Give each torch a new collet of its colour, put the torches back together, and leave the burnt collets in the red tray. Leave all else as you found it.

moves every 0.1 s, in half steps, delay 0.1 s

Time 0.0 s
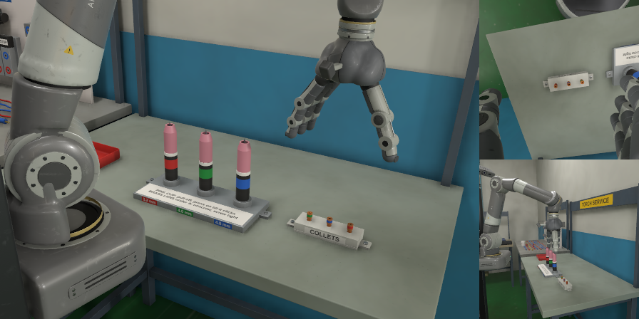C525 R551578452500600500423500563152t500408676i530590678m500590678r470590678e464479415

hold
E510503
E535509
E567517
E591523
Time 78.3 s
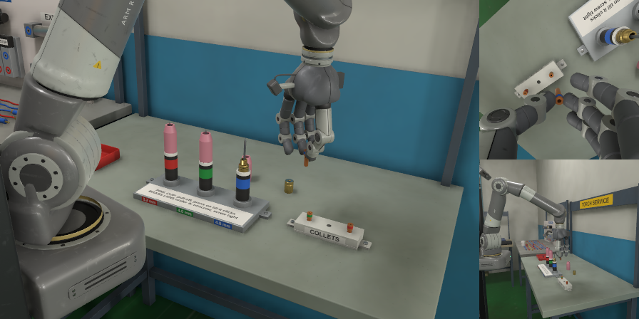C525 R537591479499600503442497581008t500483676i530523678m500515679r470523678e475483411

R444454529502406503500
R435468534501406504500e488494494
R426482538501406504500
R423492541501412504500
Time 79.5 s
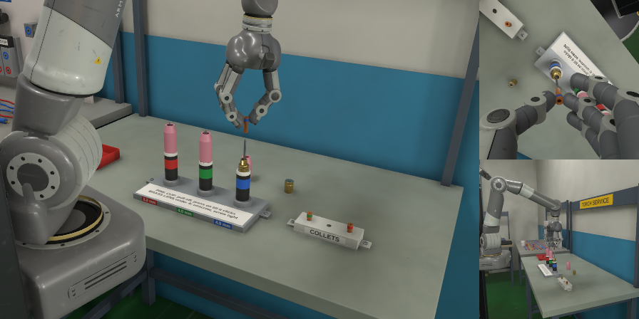C525 R508584493493600499403493476008t500483676i530523678m500515679r470523678e469480412

hold
R500504500
R498510501
R498514501
R500514500
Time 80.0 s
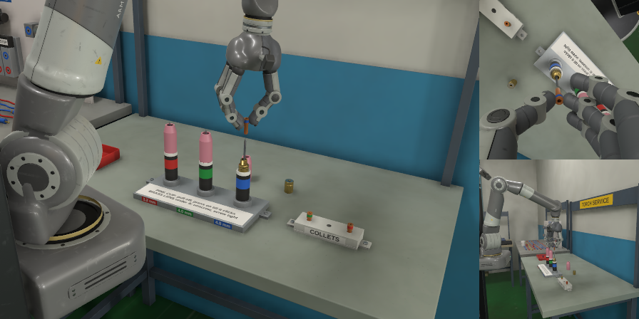C525 R508585494493600499403493476008t500483676i530523678m500515679r470523678e470481412

R500514500
R500516500
R500522500
R500528500
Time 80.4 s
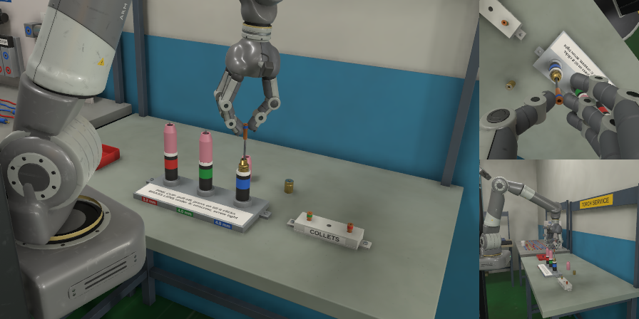C525 R508588494493600499403493476008t500483676i530523678m500515679r470523678e471481413

R500536500
R498542501
R497544500
R499542498
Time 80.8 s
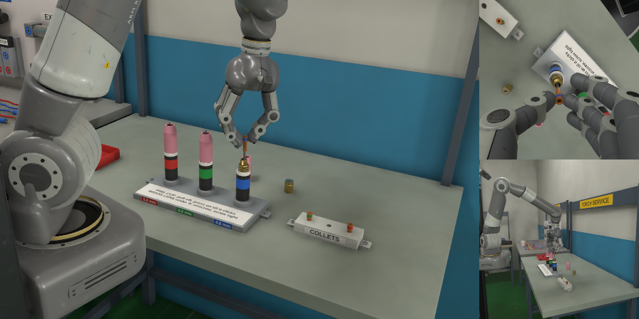C525 R508597494493600499403493476008t500483676i530523678m500515679r470523678e477484414

R500534500
R500526500
R500518500
R499512498
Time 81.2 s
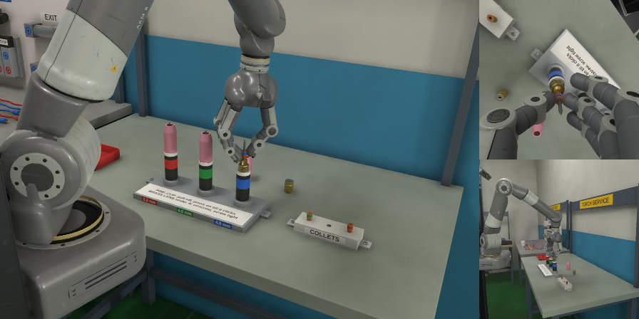C525 R508604494493600499403493476008t500483676i530523678m500515679r470523678e480485415

hold
hold
Rt500499500
hold
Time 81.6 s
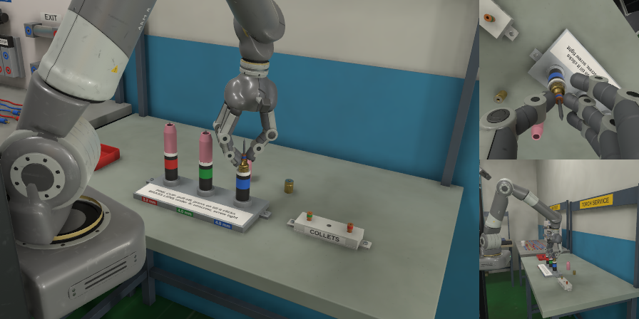C525 R508605494493600499403493476008t500483676i530523678m500515679r470523678e480486416

Rm500496499
Rt500501500m500499500
Ri500501500m500502500r500501500
R501500502500502500500t500499500i500503500m500503500r500503500
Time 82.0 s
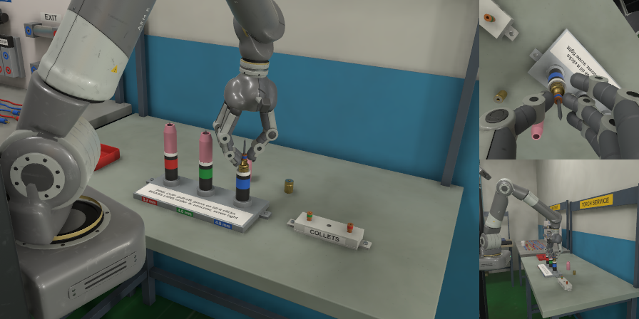C525 R508605494493600499403493476010t500481676i530523678m500514679r470523678e480486416

R500498500t500498500i500504500m500504500r500504500
R500482500t500496500i500505500m500505500r500505500
R500460500t500489499i500507500m500511499r500507500
R501440502i500504500r500504500
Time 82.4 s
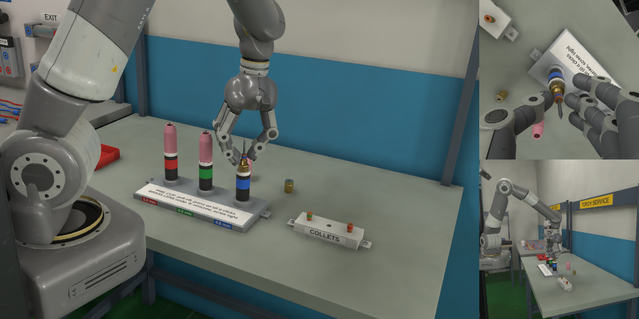C525 R508603494493600499403493477017t500479676i530528678m500519679r470528678e478484415

R507432505i500500501r500499500
R522444518t500497500i500497500r500497500
R542466533e537518511
R560494550499502498500e567534526
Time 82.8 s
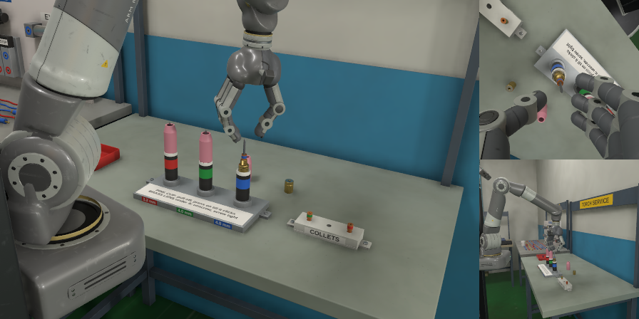C525 R511590496493600500403494477034t500471676i530529678m500528678r470528678e478484415

R572520558499504496500i500499500
R566552557501504494500
R558578551501504494500
R551592541502502493500
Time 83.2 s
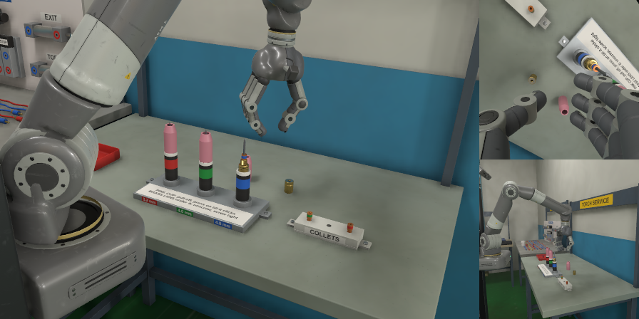C525 R525597508495600499402495480034t500470676i530528678m500528678r470528678e494495425

R544598536502502493500
R535596531
R531590526502502496500
R520572515
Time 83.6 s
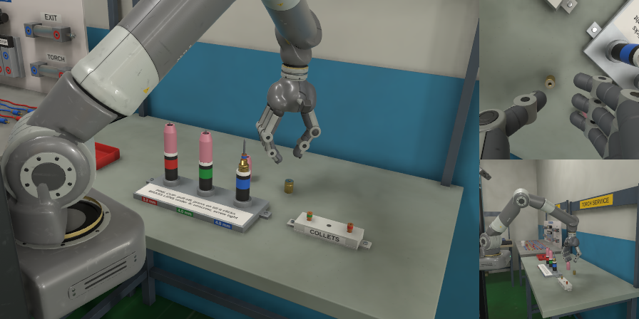C525 R534615515498600499402498481034t500470676i530528678m500528678r470528678e502504432

R508548507
R501524502
hold
hold
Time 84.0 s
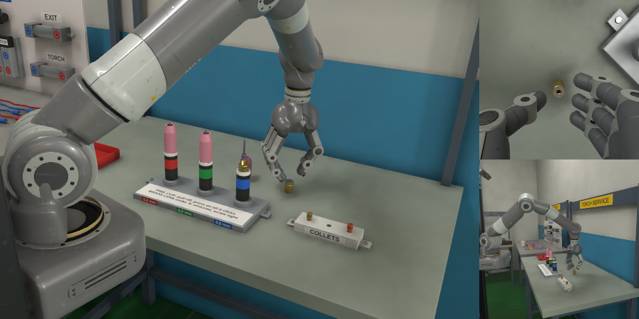C525 R537626518499600500402499482034t500470676i530528678m500528678r470528678e506511436

hold
R498518501
R498536501
R500544500
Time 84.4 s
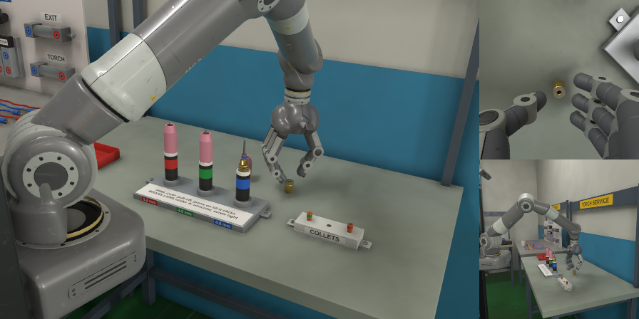C525 R536629518499600500402499481034t500470676i530528678m500528678r470528678e507512437

R500538500
R500524500
R500506500502500499500
hold
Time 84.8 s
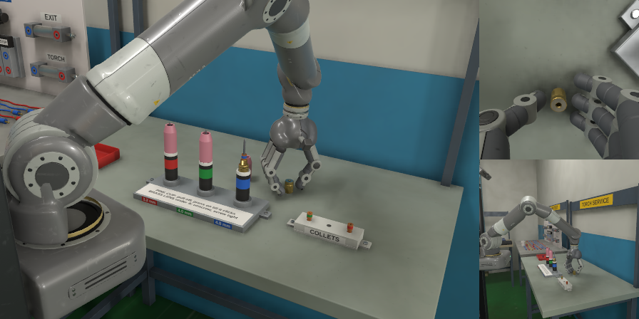C525 R537636518499600500402499482034t500470676i530528678m500528678r470528678e509515438

hold
Rt500507500m500497501
hold
R500500500m500497501
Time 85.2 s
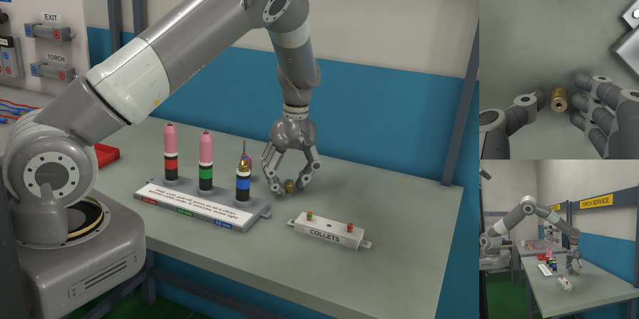C525 R537636518500600500402500482030t500473676i530528678m500527678r470528678e508514438

Rm500497501
Rm500497501
Rm500497501
Rm500496500
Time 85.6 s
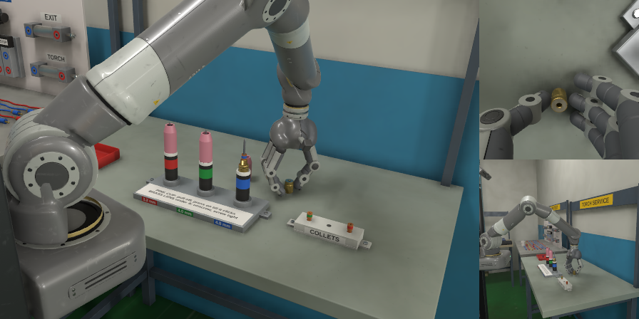C525 R537636518500600500402500482023t500477676i530528678m500523680r470528678e508514438

Rm500495500
Rm500495499
Rm500495499
Rm500494499
hold
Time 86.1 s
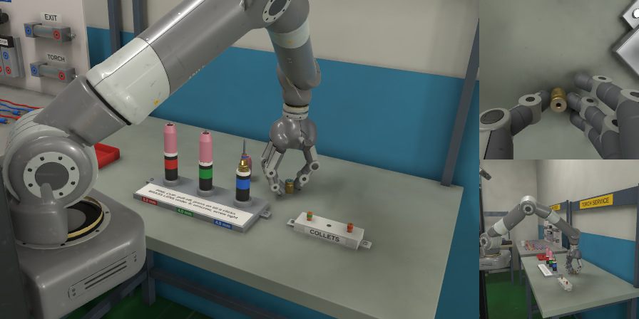C525 R537636518500600500402500482018t500477676i530528678m500518680r470528678e508514438

R500496500t500501500
R500480500t500502500
R497460500t500504499
R492434493500496500500t500505499e483468478
R483416485500492500500e474456467
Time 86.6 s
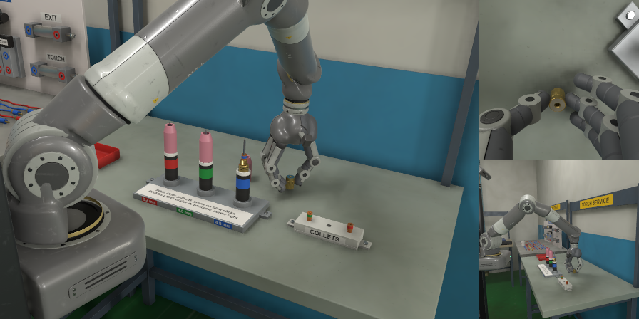C525 R536629518500600500402500481018t500476676i530528678m500518680r470528678e506510436

R474402477500486500500e463446460
R465398472500482500500
R462396469498478501500
R460398465498474501500
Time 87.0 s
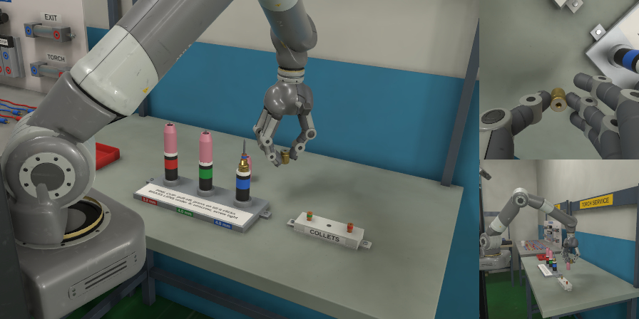C525 R530608512500600501405501470017t500478676i530528678m500518680r470528678e496497426

R452408459498474501500
R440424450498474501500
R432452444498478501500
R431476442498482501500
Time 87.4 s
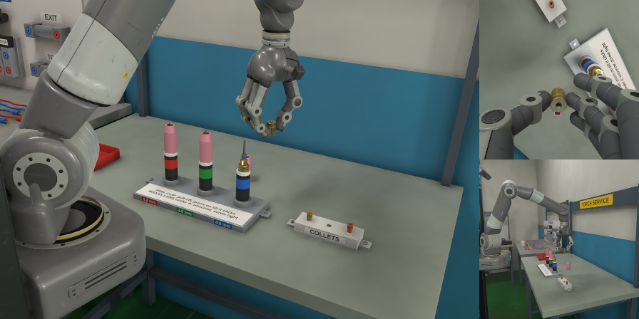C525 R518589503501600501412501452017t500478676i530528678m500518680r470528678e480485415

R443492454498488501500
R462498469498494501500
R482502484
hold
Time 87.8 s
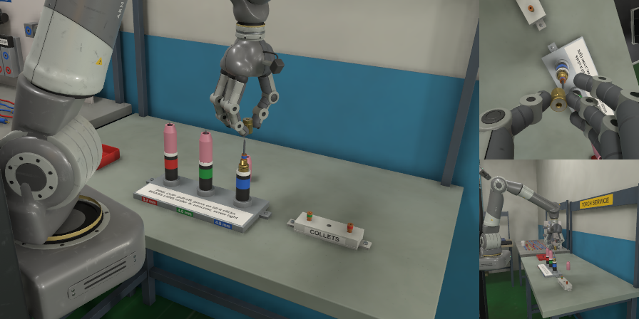C525 R508588494501600500416501445017t500478676i530528678m500518680r470528678e469480411

hold
R500500500498498501500
hold
hold
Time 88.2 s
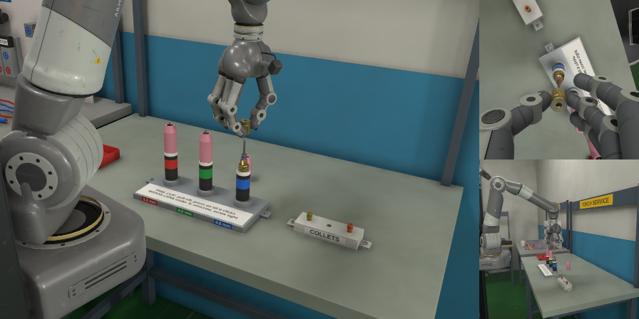C525 R507588494500600500417500445017t500478676i530528678m500518680r470528678e469480411

R502512499498500504500
R502528499498500507500
R501540502
R500546500
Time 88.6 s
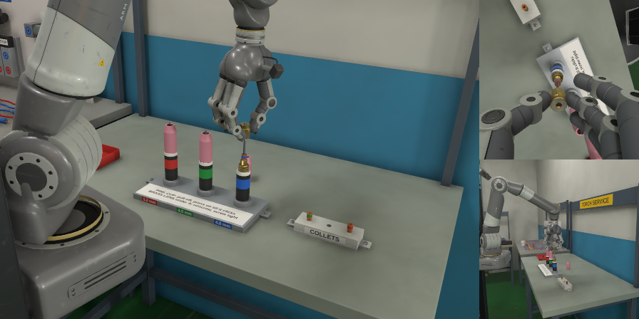C525 R508592493497600499417497445017t500478676i530528678m500518680r470528678e474482412

R500540500
R500532500
R500528500e521510501
R500526500
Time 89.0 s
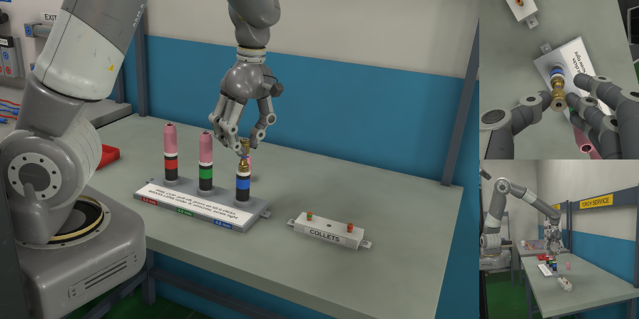C525 R508600494497600498417496445017t500478676i530528678m500518680r470528678e478484413

R500522500
R500516500
R500508500
hold
